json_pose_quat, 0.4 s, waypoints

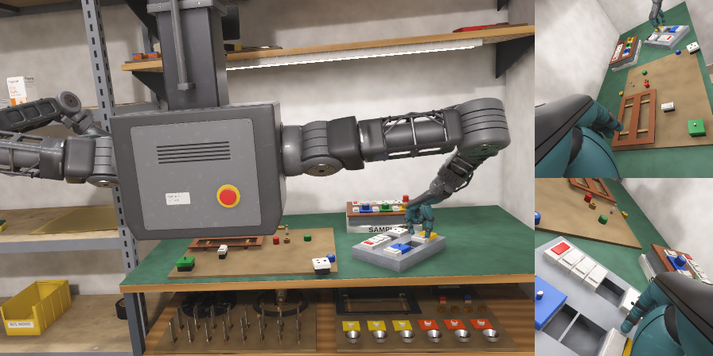R 387 -528 65, -1 0 -100, 69 72 -1, 21, tips 13 22 125, 14 72 126, 6 44 75, -10 40 66. L 321 383 329, 1 1 -100, -51 86 0, 96, tips 15 12 123, 21 -106 124, 4 -106 125, -13 -107 122. Base. Camera -924 -256 538, 97 13 -21, 12 -99 -8
{"right": {"position": [0.387, -0.528, 0.065], "rotation": [0.004, -0.373, -0.928, 0.003], "gripper": 0.021, "thumb": [0.013, 0.022, 0.125], "index": [0.014, 0.072, 0.126], "middle": [0.006, 0.044, 0.075], "ring": [-0.010, 0.040, 0.066]}, "left": {"position": [0.321, 0.383, 0.329], "rotation": [0.007, -0.263, 0.965, 0.003], "gripper": 0.096, "thumb": [0.015, 0.012, 0.123], "index": [0.021, -0.106, 0.124], "middle": [0.004, -0.106, 0.125], "ring": [-0.013, -0.107, 0.122]}, "base": [0.000, 0.000, 0.000]}

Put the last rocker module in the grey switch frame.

{"right": {"position": [0.388, -0.501, 0.102], "rotation": [0.003, -0.326, -0.945, 0.003], "gripper": 0.014, "thumb": [0.015, 0.023, 0.125], "index": [0.015, 0.070, 0.126]}, "left": {"rotation": [0.008, -0.270, 0.963, 0.001]}, "base": [0.000, -0.001, 0.000]}
